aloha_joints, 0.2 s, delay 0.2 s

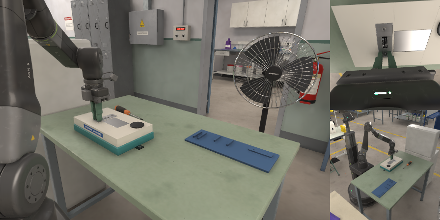R joints -45 24 95 0 62 -139, 405 249 74, 0 0 -100, 6 -100 0, 15. Torso joints 319. Base. Camera 20 -451 371, 70 63 -33, 67 -74 1
[-0.777, 0.415, 1.652, 0.001, 1.078, -2.421, 0.13, 0.319, 0.000, 0.000, 0.000]

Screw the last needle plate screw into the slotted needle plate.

[-0.779, 0.415, 1.652, -0.001, 1.080, -2.510, 0.00, 0.319, 0.000, 0.000, 0.000]
